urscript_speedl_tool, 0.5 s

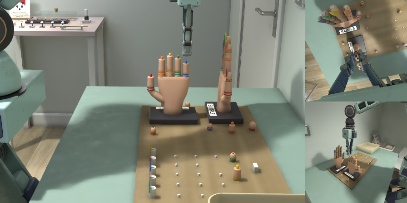R 97 318 1278, 0 100 0, 0 0 -100, 15. Base. Camera 546, 0 35 94, 100 0 0

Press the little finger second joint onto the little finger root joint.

speedl(in_tool([0.001, 0.000, 0.038, 0.00, 0.00, 0.00]), a=5)
rq_move(255)
set_base([0.000, 0.000, 0.000])
